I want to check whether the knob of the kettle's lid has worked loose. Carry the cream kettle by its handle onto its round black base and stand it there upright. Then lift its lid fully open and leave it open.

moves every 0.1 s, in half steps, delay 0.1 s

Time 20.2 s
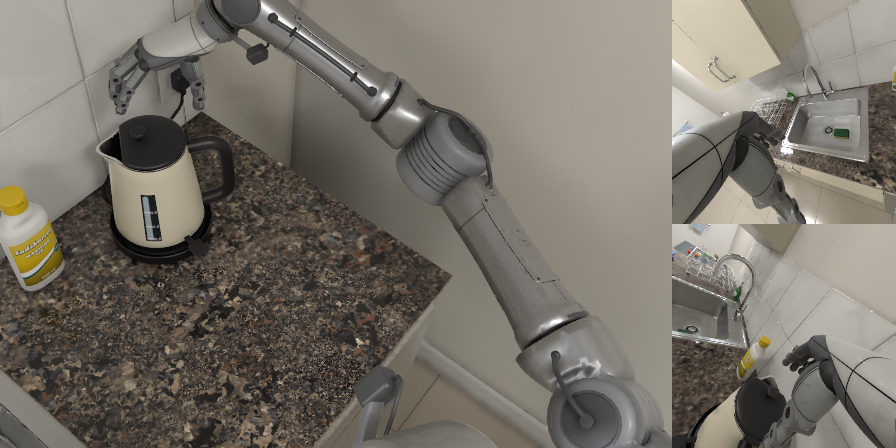C552 R451695450481598495405480476099t509493634i525608635m506608635r489609632e553677415 L493648279500600500599500514104t509510633i525388635m506387635r489387631e540616200

R491528491502500492500t501509500i500491500m500491500r500492500
R486538492503500489500t502510500i500495500m500490500r500490500
R486538492503500489500t501504500i500495500m500495500r500496500
R489540492503500489500t501504500i500495500m500496500r500496500
R494536494t500507500i500495500r500497500
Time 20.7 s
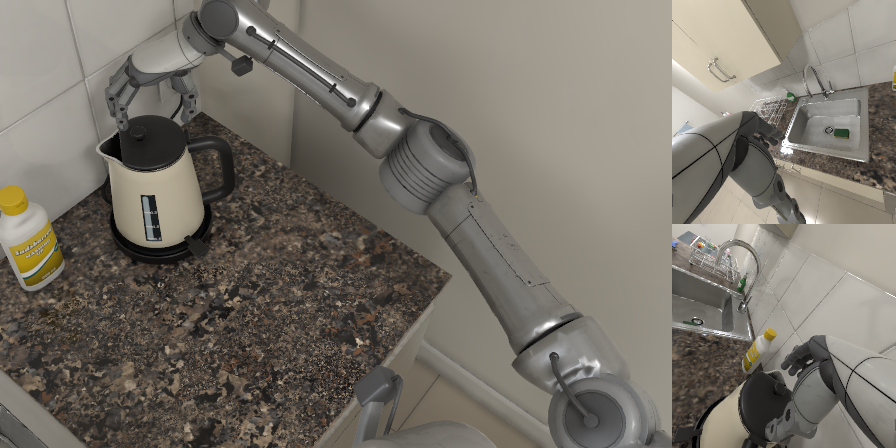C552 R448704449489599497404489475076t511505634i525597635m506597635r489599632e545680412 L493648279500600500599500514104t509510633i525388635m506387635r489387631e540616200

R499530494t500501500i500499500m500499500r500500499
R504526495t500501500m500499500r500498500
R504524495t500498500
R503520496499500503500
hold
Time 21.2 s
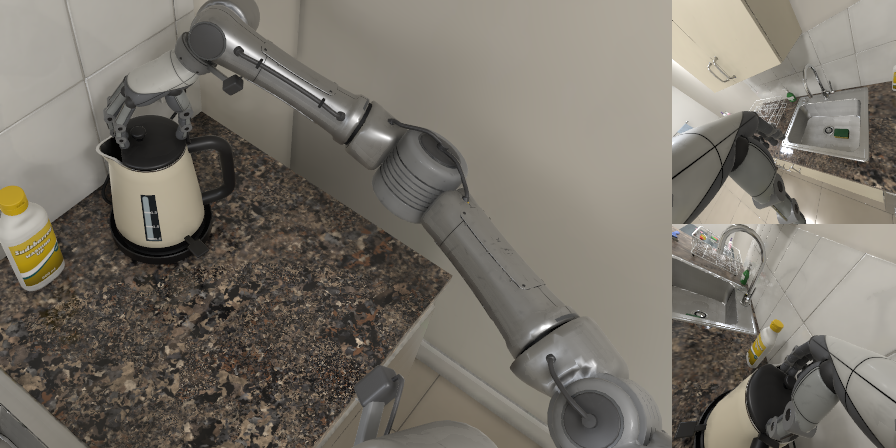C552 R447712449491600498404491475072t511506634i525595635m506595635r489595631e546684412 L494647279500600500599500514104t509510633i525388635m506387635r489387631e541616200

hold
Rt500503500
hold
Rt500501500i500488500m500488500r500487500
Ri500486500m501487502
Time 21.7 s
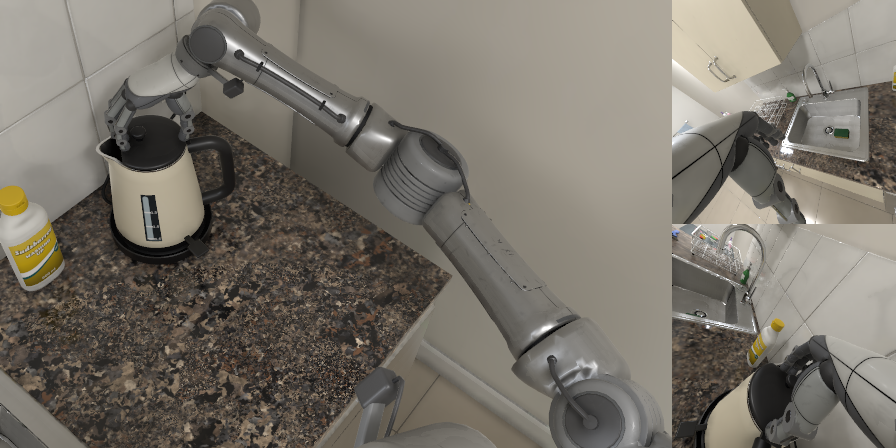C552 R447713449491600498404491475074t511504633i525595635m506595635r489595632e546684412 L493648279500600500599500514104t509510633i525388635m506387635r489387631e540616200

R501506497i500489500m500480496
Rt502511501m499480494
Rt503521500m499481494
Rt504522500m499484496
Ri501500500
